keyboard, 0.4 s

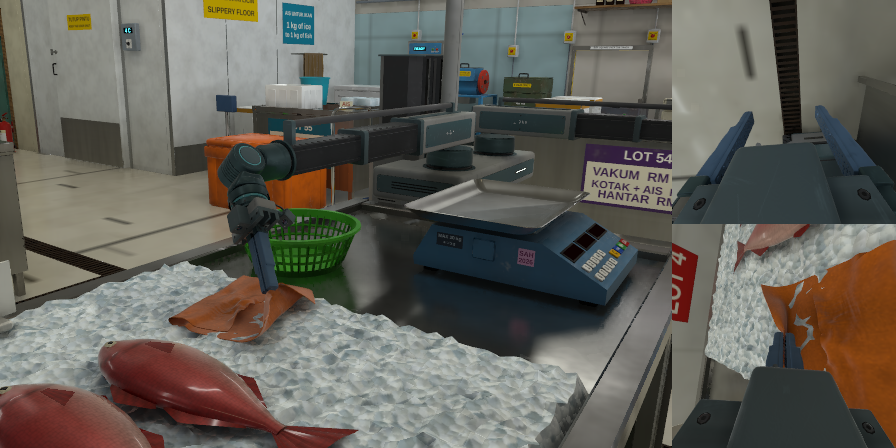R -100 329 860, 27 62 -74, -61 70 37, 2. L 1127 418 1549, 0 100 0, -58 0 -81, 80. Camera 1168, 0 26 97, 100 -1 0

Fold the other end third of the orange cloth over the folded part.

R> a144 f13 w86 i2 q1 j4 x2 L> r1 w2
